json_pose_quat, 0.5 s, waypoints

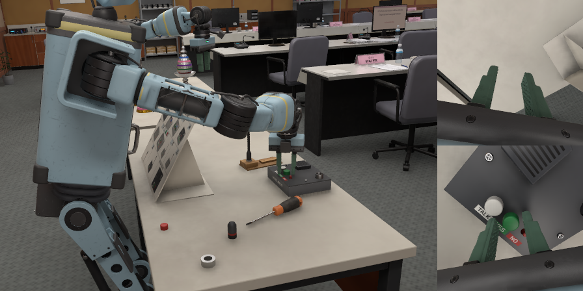R 565 -113 57, 1 1 -100, 88 -48 0, 34. L 422 402 332, 1 0 -100, -76 -65 -1, 34. Base. Camera 28 -1334 608, 23 92 -33, 96 -26 -4
{"right": {"position": [0.565, -0.113, 0.057], "rotation": [0.002, -0.860, -0.511, -0.004], "gripper": 0.034}, "left": {"position": [0.422, 0.402, 0.332], "rotation": [0.001, -0.907, 0.420, -0.007], "gripper": 0.034}, "base": [0.000, 0.000, 0.000]}

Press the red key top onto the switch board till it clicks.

{"right": {"position": [0.558, -0.115, 0.073], "rotation": [0.005, -0.855, -0.518, -0.002]}, "left": {"position": [0.422, 0.402, 0.331], "rotation": [0.001, -0.907, 0.421, -0.006]}}
